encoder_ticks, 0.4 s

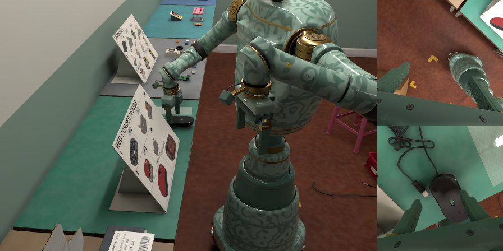R joints 28 41 -48 111 89 -121 -48, 355 -230 59, -7 -2 -100, -65 -76 6, 72. L joints 93 88 -69 116 151 -137 82, 339 441 377, 0 0 -100, 0 -100 0, 110. Torso joints 403. Base. Camera 724 1137 903, -26 -81 -53, -95 31 -1
2372,2519,1500,3308,3065,668,1502,72,3111,3045,1258,3368,3767,484,2981,110,403,0,0,2048

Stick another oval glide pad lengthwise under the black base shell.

2358,2529,1499,3329,3063,669,1912,82,3111,3045,1258,3369,3766,484,2981,110,403,0,0,2048
